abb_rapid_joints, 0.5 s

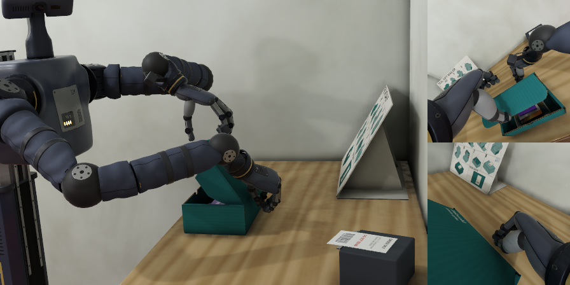R joints 57 22 -54 72 71 -57 18, 645 -25 63, -20 43 -88, 91 42 0, 0, tips 13 42 123, 22 49 125, 4 51 125, -13 51 122, -27 53 109. L joints 87 21 -76 117 45 -104 86, 508 10 229, 16 0 -99, -99 -2 -16, 82, tips 15 1 124, 21 -94 125, 4 -97 125, -13 -95 121, -27 -93 108. Torso joints 669. Base. Camera 943 -1356 510, -29 93 -21, 96 28 -6
T_ROB_R: MoveAbsJ [57.3,22.4,-54.0,72.1,71.2,-56.8,17.7], vmax, fine, tool0;
T_ROB_R: g_MoveTo 0.0;
T_ROB_R: Set_thumb [12.6,41.7,123.1];
T_ROB_R: Set_index [21.6,49.3,125.3];
T_ROB_R: Set_middle [4.1,50.6,125.3];
T_ROB_R: Set_ring [-13.0,51.2,122.0];
T_ROB_R: Set_little [-27.5,53.3,109.1];
T_ROB_L: MoveAbsJ [86.7,20.9,-76.2,117.0,45.3,-104.1,85.7], vmax, fine, tool0;
T_ROB_L: g_MoveTo 81.6;
T_ROB_L: Set_thumb [15.0,0.9,124.0];
T_ROB_L: Set_index [20.8,-94.1,125.1];
T_ROB_L: Set_middle [4.0,-97.2,125.3];
T_ROB_L: Set_ring [-12.5,-95.5,121.1];
T_ROB_L: Set_little [-26.7,-93.2,107.7];
Set_torso [669.0];
Set_base [0.0,0.0,0.0];

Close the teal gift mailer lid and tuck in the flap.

T_ROB_R: MoveAbsJ [57.2,22.7,-54.1,73.4,71.7,-57.6,17.5], vmax, fine, tool0;
T_ROB_R: Set_thumb [13.5,43.5,123.1];
T_ROB_R: Set_index [21.4,48.3,125.7];
T_ROB_R: Set_middle [4.3,49.2,124.5];
T_ROB_R: Set_ring [-13.0,51.2,122.1];
T_ROB_R: Set_little [-27.4,53.7,109.1];
T_ROB_L: MoveAbsJ [87.3,21.2,-77.0,118.2,45.4,-104.0,87.2], vmax, fine, tool0;
T_ROB_L: g_MoveTo 75.7;
T_ROB_L: Set_thumb [15.0,-1.5,124.1];
T_ROB_L: Set_index [20.8,-91.7,125.1];
T_ROB_L: Set_middle [4.1,-92.7,125.3];
T_ROB_L: Set_ring [-12.6,-93.6,121.2];
T_ROB_L: Set_little [-27.9,-94.6,107.7];
Set_torso [665.5];
Set_base [0.1,0.0,0.0];
